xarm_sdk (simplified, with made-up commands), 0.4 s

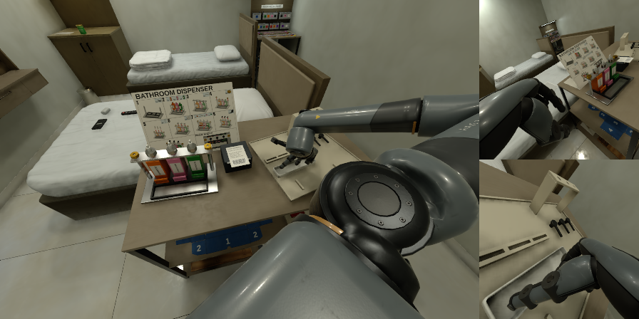R 299 -512 54, -6 -2 -100, 12 -99 2, 80, tips 62 -14 114, 23 31 102, 6 134 117, -13 38 60. L 617 356 304, -16 -30 -94, -68 72 -12, 12, tips 17 -26 124, 25 -67 125, 6 -44 75, -13 -40 66. Base. Head -38 48. Camera 112 -48 565, 53 -41 -74, -62 -79 0
right.set_servo_cartesian([298.7, -511.9, 54.5, 179.1, 3.7, 7.0])
right.set_gripper_position(708)
right.move_thumb(61.8, -13.9, 114.3)
right.move_index(22.6, 31.4, 102.0)
right.move_middle(5.6, 133.8, 116.9)
right.move_ring(-13.0, 37.9, 59.5)
left.set_servo_cartesian([616.8, 355.5, 304.1, -172.9, -18.8, -138.9])
left.set_gripper_position(109)
left.move_thumb(16.6, -26.4, 123.6)
left.move_index(25.3, -66.5, 125.2)
left.move_middle(5.6, -43.9, 74.7)
left.move_ring(-13.1, -40.0, 66.3)
base.move(0.0, 0.0, 0.0)
head.move(-38.0, 48.0)

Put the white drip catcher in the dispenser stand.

right.set_servo_cartesian([298.8, -511.9, 47.3, 179.1, 3.6, 7.0])
right.set_gripper_position(704)
right.move_thumb(61.7, -14.2, 114.6)
right.move_index(22.6, 30.5, 96.3)
right.move_middle(5.6, 133.7, 116.9)
right.move_ring(-13.1, 38.0, 59.7)
left.set_servo_cartesian([616.9, 355.7, 304.0, -172.9, -18.8, -138.9])
left.move_thumb(17.4, -26.3, 123.6)
left.move_index(25.6, -65.7, 125.2)
left.move_middle(5.6, -43.4, 74.9)
left.move_ring(-13.2, -40.0, 66.1)
